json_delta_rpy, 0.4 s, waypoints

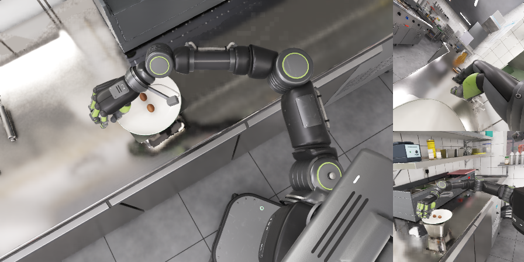R 590 -121 1039, 28 36 -89, 55 70 46, 17, tips 16 33 113, 24 65 113, 6 68 114, -11 68 111, -28 70 99. Camera 250 39 1843, 14 -25 -96, -93 -36 -4

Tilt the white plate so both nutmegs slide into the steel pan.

{"arm": {"position": {"x": 2.3, "y": -4.1, "z": -31.5}, "rotation": {"roll": 0.0, "pitch": 0.0, "yaw": 0.5}, "grip": 0.21, "thumb": {"thumb_x": 0.1, "thumb_y": -0.4, "thumb_z": 0.1}, "index": {"index_x": 0.2, "index_y": 2.9, "index_z": 0.3}, "middle": {"middle_x": 0.0, "middle_y": 0.2, "middle_z": 0.1}, "ring": {"ring_x": 0.0, "ring_y": -0.1, "ring_z": 0.0}, "little": {"little_x": 0.1, "little_y": 0.0, "little_z": 0.0}}}
